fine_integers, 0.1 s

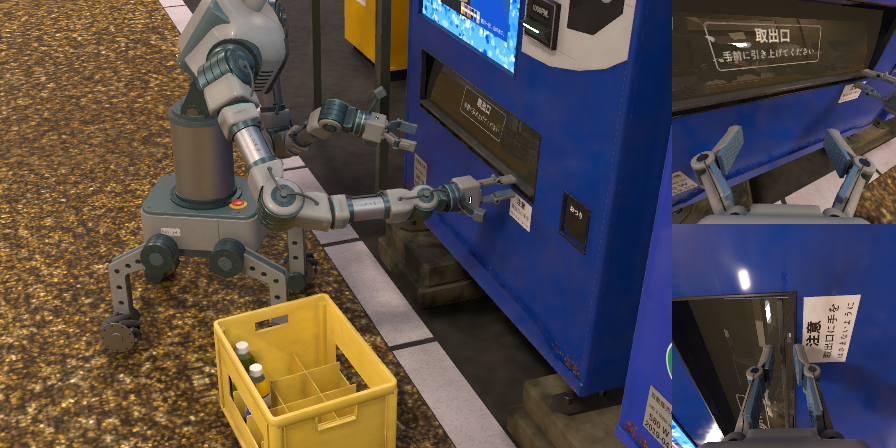R 794 -261 591, 89 45 1, 0 1 -100, 24. L 572 -43 606, 97 2 -25, 3 -100 0, 96. Base. Camera 648 -2217 1561, -11 87 -48, 99 12 -1
79375,-26117,59070,-13874,8563,-8558,2426,57173,-4290,60630,-24743,-318,-19106,9600,0,0,0

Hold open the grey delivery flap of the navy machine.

79780,-25893,59100,-13897,8587,-8623,2426,57177,-4299,60607,-24747,-316,-19100,9600,1,-3,0
